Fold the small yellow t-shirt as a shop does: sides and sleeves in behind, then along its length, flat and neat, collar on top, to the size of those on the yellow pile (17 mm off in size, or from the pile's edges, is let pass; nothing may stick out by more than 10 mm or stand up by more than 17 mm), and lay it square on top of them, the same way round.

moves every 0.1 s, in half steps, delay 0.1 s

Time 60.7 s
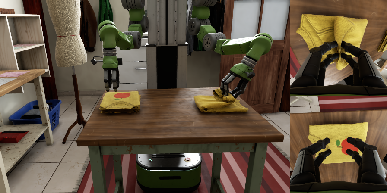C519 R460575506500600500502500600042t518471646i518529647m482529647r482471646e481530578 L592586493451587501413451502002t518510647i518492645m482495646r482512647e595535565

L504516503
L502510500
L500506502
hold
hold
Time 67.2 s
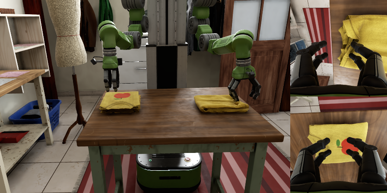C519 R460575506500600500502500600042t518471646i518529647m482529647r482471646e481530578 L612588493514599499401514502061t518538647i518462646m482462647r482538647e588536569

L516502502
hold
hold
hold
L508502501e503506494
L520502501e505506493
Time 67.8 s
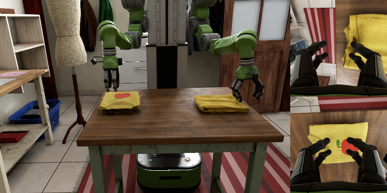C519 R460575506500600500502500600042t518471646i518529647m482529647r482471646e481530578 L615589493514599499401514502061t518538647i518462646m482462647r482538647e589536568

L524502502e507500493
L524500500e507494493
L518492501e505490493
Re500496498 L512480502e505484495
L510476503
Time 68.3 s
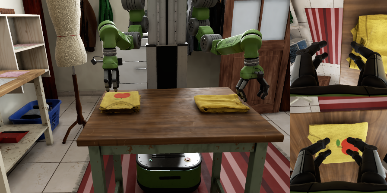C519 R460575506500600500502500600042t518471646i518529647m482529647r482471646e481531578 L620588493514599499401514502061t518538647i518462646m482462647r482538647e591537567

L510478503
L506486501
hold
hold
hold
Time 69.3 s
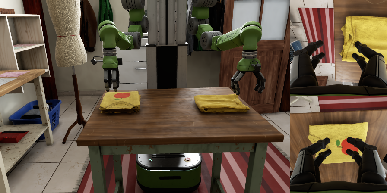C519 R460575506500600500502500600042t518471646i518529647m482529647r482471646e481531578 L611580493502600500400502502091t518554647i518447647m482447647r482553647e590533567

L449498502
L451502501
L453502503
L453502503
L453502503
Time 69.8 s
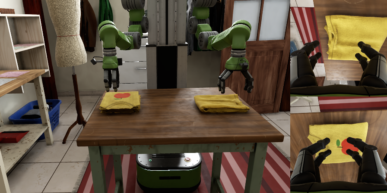C519 R460575506500600500502500600042t518471646i518529647m482529647r482471646e481531578 L598579494501600500400501502099t518557647i518443647m482443647r482557647e588533569

L451504503
L451502503
L453502501
L453502501
L451502503
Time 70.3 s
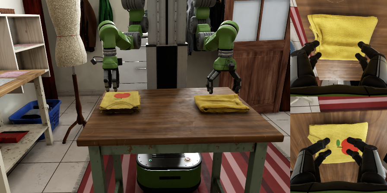C519 R460575506500600500502500600042t518471646i518529647m482529647r482471646e481531578 L585579494501600500400501502099t518557647i518443647m482442647r482557647e585534570

L455502503
L473502502
hold
hold
hold
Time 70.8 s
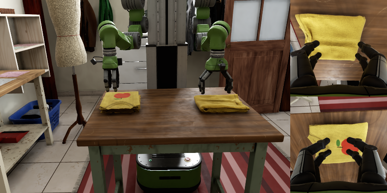C519 R460575506500600500502500600042t518471646i518529647m482529647r482471646e481531578 L577579494501600500400501502099t518557647i518443647m482442647r482557647e583535570

hold
L500516502
L500530502
L500536502
L502536502
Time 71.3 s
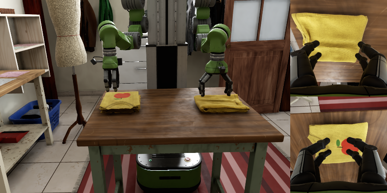C519 R460575506500600500502500600042t518471646i518529647m482529647r482471646e481531578 L578583495500600500400500502099t518557647i518443647m482442647r482557647e583536570

L500536502
L500534500
L500526502
L502518502
L502514502
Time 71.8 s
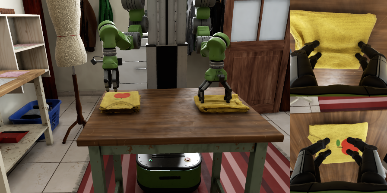C519 R460575506500600500502500600042t518471646i518529647m482529647r482471646e481531578 L577591495500600500400500502099t518557647i518443647m482442647r482557647e583540571

L500512502
L500512500
L500512500
L500510502
hold
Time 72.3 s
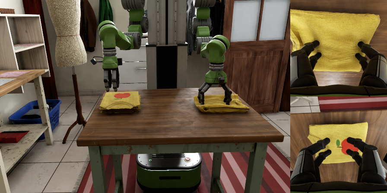C519 R460575506500600500502500600042t518471646i518529647m482529647r482471646e481531578 L577594495500600500400500502099t518557647i518442647m482442647r482557647e583541571

hold
hold
L502508502501500496500
L500508502501500494500
L493508503501496494500t500501500
L487508506500492498500
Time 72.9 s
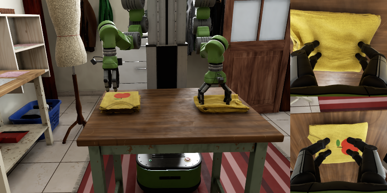C519 R460575506500600500502500600042t518471646i518529647m482529647r482471646e481531578 L577594494503600500400503502099t518557647i518442647m482442647r482557647e582540571

L482508509500490500500
L480510509500488498500r500502500
L480510511500486498500m500501500
L478508513500486500500i500501500
L478508513500486500500m500501499r500503500
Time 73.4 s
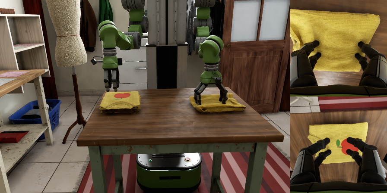C519 R460575506500600500502500600042t518471646i518529647m482529647r482471646e481531578 L572594496503600500401503490099t518557647i518442647m482442647r482556647e581541572

L476508511500484498500
L476508513500484498500r500504500
L476508513500482498500t500501499m500501500
L476510514502482498500
L473510516502482500500m500501501
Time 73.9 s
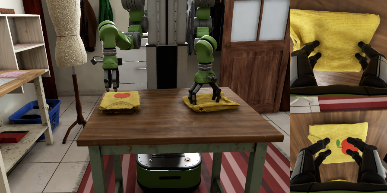C519 R460575506500600500502500600042t518471646i518529647m482529647r482471646e481531578 L567594498503600500403503476099t518558646i518443647m482443646r482557647e581542573

L473508516500482500500
L473508516500480498500
L473508516502480498500t500500501r500503500
L475510518502480498500
L475510518500478498500
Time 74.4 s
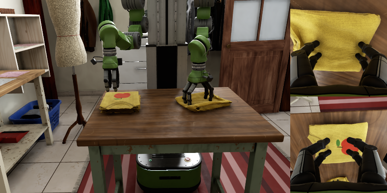C519 R460575506500600500502500600042t518471646i518529647m482529647r482471646e481531578 L560594502503600501409503459099t518558646i518443647m482443647r482558647e579543574

L475508520500478500500
L475510520502478500500i500499500
L475510520502478498500m500500501
L474508522502478498500
L476510523502480498500
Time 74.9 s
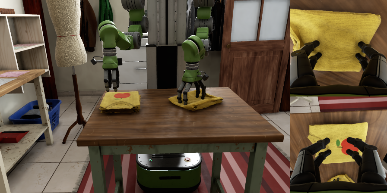C519 R460575506500600500502500600042t518471646i518529647m482529647r482471646e481531578 L553594507503600501420503440100t518558647i518443647m482443647r482558647e579544577

L486510514502488498500
L495508507m500499499
hold
Lt500499500
Lr500501500
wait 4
Lr500500499
L497510506500498500500
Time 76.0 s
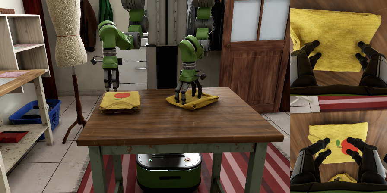C519 R460575506500600500502500600042t518471646i518529647m482529647r482471646e481531578 L551594508503600502424503436099t518557647i518442647m482442646r482558646e578545577

L490508513500490500500
L481506521502482498500
L478506525502478498500r500501501
L478508525502476500500
L478508525502476500500t501500500m500500501
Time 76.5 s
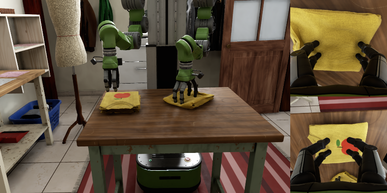C519 R460575506500600500502500600042t518471646i518529647m482529647r482471646e481531578 L547594511502600502433503426099t518557647i518442647m482442646r482558646e578545579

L478508525502478500500r500500501
L480508525502478498500
L482508528502476498500r500499501
L482508528502476500500
L481508530502476500500t499500500i500500501
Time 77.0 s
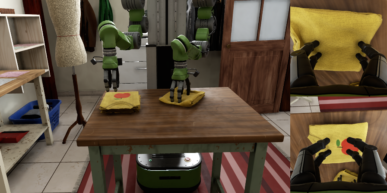C519 R460575506500600500502500600042t518471646i518529647m482529647r482471646e481531578 L542594517502600502451503413099t519557647i518442647m482443647r482559647e578547581

L483508530502478500500
L486508528502478500500m500500499r500498500
L486508528502478498500
L486508528502476498500t500496500i500503500m500503500r500495500
L487508530502476500500t500492500i500510500m500509501r500489501
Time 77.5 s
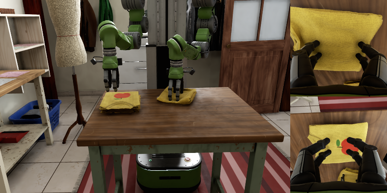C519 R460575506500600500502500600042t518471646i518529647m482529647r482471646e481531578 L537594524501600502473503404098t518557647i518443647m482444647r482558646e580548584

L489508531502478500500t500490500i500512500m500512501r500487501
L490508529502480500500t500494501i500507500m500508501r500491501
L490508529502478500500t500497500m500503500
L491510531502478500500t500498500
L492510529502480500500i500499500r500498500
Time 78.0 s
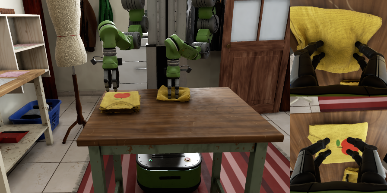C519 R460575506500600500502500600042t518471646i518529647m482529647r482471646e481531578 L534594531500600502493502400080t518549647i518453647m482453647r482551647e582550588

L492508529502488498500t500498500r500497500
L494508529502494498500t500498500
L495510530
L495510530
L496508528r500498500
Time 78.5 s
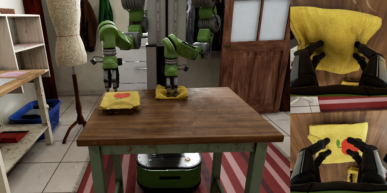C519 R460575506500600500502500600042t518471646i518529647m482529647r482471646e481531578 L532594538500600503499503400079t518548647i518453647m482453647r482550647e584550590

L496508526
L498510526
L498508526
L498508526
L498508524
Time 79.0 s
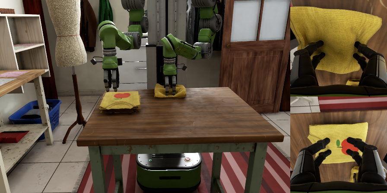C519 R460575506500600500502500600042t518471646i518529647m482529647r482471646e481531578 L531594543500600503499503400079t518548647i518453647m482453647r482551646e585550592

L499508522
L499510522m500499499
L501510520
L501508518
L502508514m500499500
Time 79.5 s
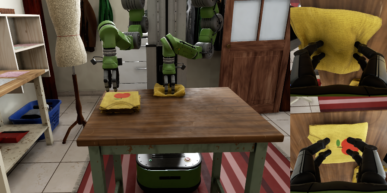C519 R460575506500600500502500600042t518471646i518529647m482529647r482471646e481531578 L530594547500600503499503400079t518548647i518453647m482453646r482551646e588551594

hold
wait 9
L501508506t500501500i500498499m500498500r500499500
Lt500505500i500494499m500494500r500503500
Lt500509500i500490499m500490500r500506500
Lt500509500i500490500m500490500r500506500
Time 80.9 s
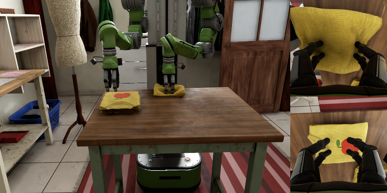C519 R460575506500600500502500600042t518471646i518529647m482529647r482471646e481531578 L530594549500600503499503400082t518550647i518452647m482452646r482552646e588551594

Lt500507500i500491500m500492500r500506500
Lt500505500i500494500m500494500r500505500
Li500496500
Lt500503499m500497500r500504500
hold
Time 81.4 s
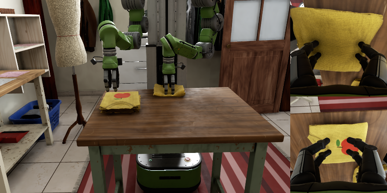C519 R460575506500600500502500600042t518471646i518529647m482529647r482471646e481531578 L530594549500600503499503400103t518559647i518440647m482441647r482558646e588551594

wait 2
Lt501500500i500500499m500499500
Li500501500m500500499r500502501
L502504500
L502498500t500499501
L502492502m500500501r500502500
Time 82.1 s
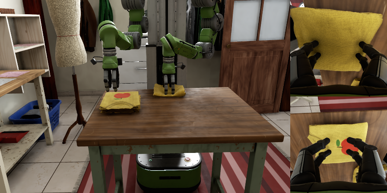C519 R460575506500600500502500600042t518471646i518529647m482529647r482471646e481531578 L530593549500600503499503400103t519560646i518440646m482441646r482559647e588550594

L502488502t499497501i500505501m500506501r500498500
L502482502t500492501i500512502m500514502r500489501
L500468502498502500500t500486501i500521501m500522501r500480501
L500456502496502501500t500486500i500520500m500520500r500480500
L500452502496500501500t500507499i500491499m500489499r500508499
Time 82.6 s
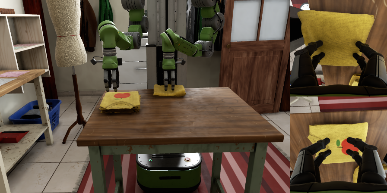C519 R460575506500600500502500600042t518471646i518529647m482529647r482471646e481531578 L530585549500600502498502400072t519546648i518459648m482460648r482543648e588547594

L502460502496500499500i500483499
L502480502
Lm500493499
L500504500r500502499
hold
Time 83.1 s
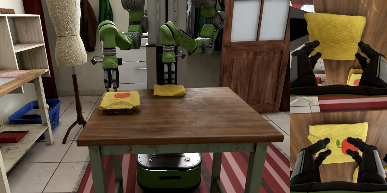C519 R460575506500600500502500600042t518471646i518529647m482529647r482471646e481531578 L530579549500600500498500400100t519558647i518442647m482442647r482558647e588544593

B498500500
B491500500
B479499500
B466498500
B455498500
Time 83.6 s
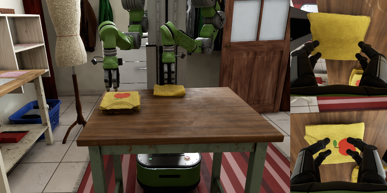C519 R460576513500600500502500600042t518471646i518529647m482529647r482471646e481531587 L530580556500600501498501400100t519558647i518442647m482442647r482558647e588544602

B447498500
B441498500
B438497500
B437497500
B439498500
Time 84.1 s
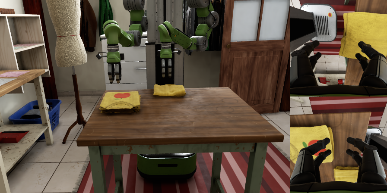C519 R459575546500600500502500600042t518471646i518529647m482529647r482471646e480531619 L530579589500600500498500400100t519558647i518442647m482442647r482558647e587544634

B443498500
B449498500
B458498500
B469499500
B481499500
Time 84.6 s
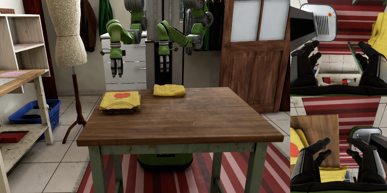C519 R459575571500600499502501600042t518471646i518529647m482529647r482471646e480531641 L529579614500600499498499400100t519558647i518442647m482442647r482558647e587544656

hold
hold
hold
hold
hold
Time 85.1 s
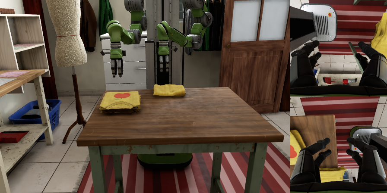C519 R459576573500600500502500600042t518471646i518529647m482529647r482471646e480531646 L529580616500600500498500400100t519558647i518442647m482442647r482558647e586544661

hold
hold
hold
hold
hold
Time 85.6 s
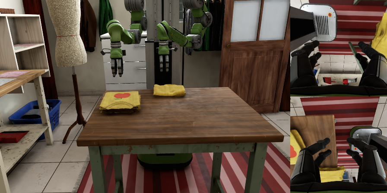C519 R459575574500600500502500600042t518471646i518529647m482529647r482471646e480531646 L529579616500600500498500400100t519558647i518442647m482442647r482558647e586544661

R519502505498500500500t500496500i500504500m500504500r500496500 L509504497498500502500t500495500i500503500m500503500r500497500
R539500510494500499500t500491500i500509500m500509500r500491500 L517502494494500501500t500493500i500504500m500505500r500495500
R549502513494500499500t500486500i500515500m500514500r500486500 L521502493492500501500i500504500r500495500
R552502514494500499500t500483500i500518500m500517500r500483500 L522504491491500503500t500498500i500504500m500505500r500495500e516494515
R555502512492500499500t500487500i500514500m500514500r500486500 L524504487490500502500i500504500
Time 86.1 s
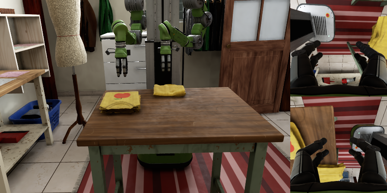C519 R467575575500600496502504600064t518460647i518539647m482539647r482461647e482532650 L533579614499600496498496400090t519552647i518446647m482446647r482553647e588545663

R557504513492500499500 L526504486490502502500t500499500
R558504515492500499500 L526506486490502502500t499500500i500504500m500504500r500495500
R558504517492500497500 L526504488490500502500t500489500i500518499m500519499r500481499
R558504515490500497500 L526504488488500502500t500499500i500502500m500503500r500497500
R560506515490500498500 L526504486488500502500i500496500m500496500r500505500
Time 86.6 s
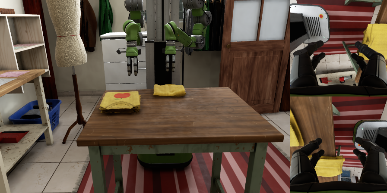C519 R482575578501599488503512599084t518450647i518550647m482550647r482450647e484536658 L539580610496599486498486401074t518547647i518457647m482458646r482541646e593546668

R558506517490500498500 L526504486488500502500i500491500m500490500
R554506518490498497500 L524506486488500502500
R548506517488498496500 L520506487486500502500
R544506517488500498500 L516506486486502502500
R538506516486500498500 L512506488483502504500
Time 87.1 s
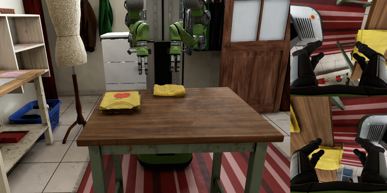C519 R497576582502598478502522598085t518450647i518550647m482550647r482450647e483540667 L546580605493596474498474403085t518550647i518450647m482450646r482550647e598547675

R532508517484500498500 L510506489481500503500
R527512520478498497500 L508508489478500501500
R525514520474498496500 L506510489475502502500
R523516520474498496500 L503510490475502502500
R521518519474498498500 L503512490475502502500
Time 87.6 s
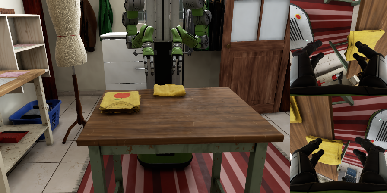C519 R506579586504591458502542591085t518450647i518550647m482550647r482450647e476544682 L548582601490589454497454411085t518550647i518450647m482450646r482550646e607547682

R519522521472498498500 L503514490473502502500
R517524519472498496500 L505514491473502502500
R514524516472498496500e445500532 L505516491475502502500e525490508
R512524514472498498500 L503518490475502502500
R512524514474498498500 L503518492473502502500
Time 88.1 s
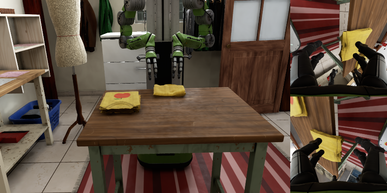C519 R511584591507577436501564577085t518450647i518550647m482550647r482450647e461544692 L549585598487575435497435424085t518550647i518450647m482450646r482550646e617545685

R511522510474498496500 L503518490473502502500
R509524507474498496500 L503520490475502502500
R509524507474498498500 L503522492477502503500
R507522505476498498500 L501520492477502503500
R508522503478496499500 L501522494478502501500
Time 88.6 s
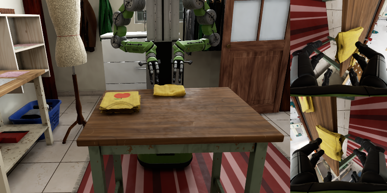C519 R514588592509561421501579561085t518450647i518550647m482550647r482450647e450542691 L549589595485560422497420439085t518550647i518450647m482450646r482550646e624543683

R508522503478496499500 L501522494478502501500
R506522503478498497500 L503522494479502503500
R504522503480498497500 L503520494481500503500
R504522503482498499500 L501520496482500501500
R504520503482498499500 L501520496482502501500
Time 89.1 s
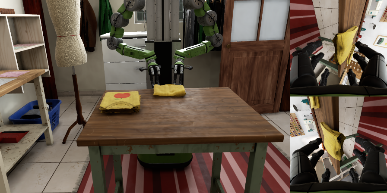C519 R515593593512544411501590544085t518450647i518550647m482550647r482450647e443544684 L550593593482543412498410456085t518550647i518450647m482450646r482550646e628544678

R502518502482498499500 L501520496484502502500
R502518502484498500500 L500518498484500502500
R502518502486498498500 L500516498486500502500
R502516500486498498500 L500516498488502500500
R500514500488498500500 L502516500490502500500
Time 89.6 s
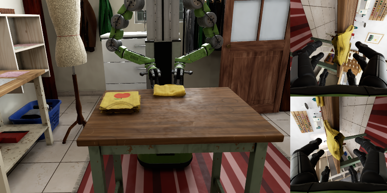C519 R516597593515528405501596529085t518450647i518550647m482550647r482450647e443547676 L550597592480528406499404471085t518550647i518450647m482450646r482550646e627547673

L500510500494500501500
R500504500498500500500 L500504500
hold
hold
hold
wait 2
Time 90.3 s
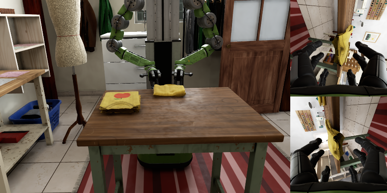C519 R516598593515525404501597526085t518450647i518550647m482550647r482450647e443547676 L550598592480526405500403474085t518550647i518450647m482450646r482550646e627547672

L500504498
hold
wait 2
R500508500 L502506500
R500520500e498512500 L502520500e502510500
R500536500e498530500 L500536500e502528498
